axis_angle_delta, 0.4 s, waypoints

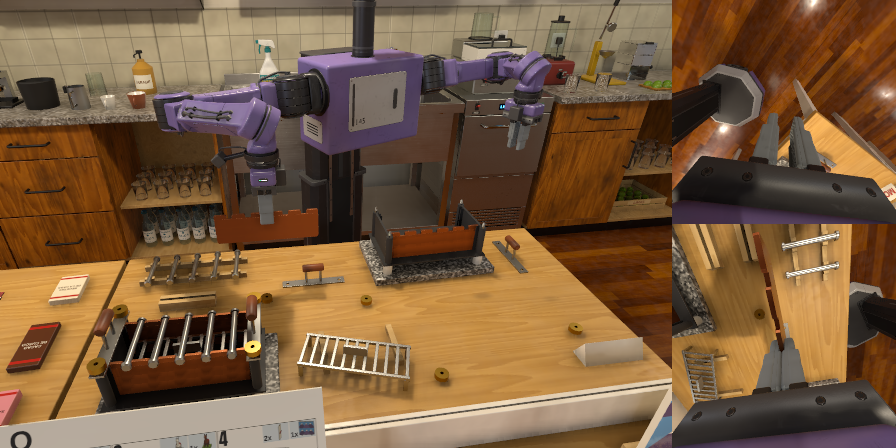R 334 -452 185, 0 -1 -100, -91 40 0, 5. L 370 331 213, 0 0 -100, 100 6 0, 18. Base. Camera 1112 -771 636, -73 47 -49, 54 84 0

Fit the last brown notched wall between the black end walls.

right position: 2.8 15.4 4.6; rotation: 0.41 -0.17 0.89 0.7; gripper: 0.0
left position: 0.0 0.0 0.0
base: 0.0 0.0 0.0
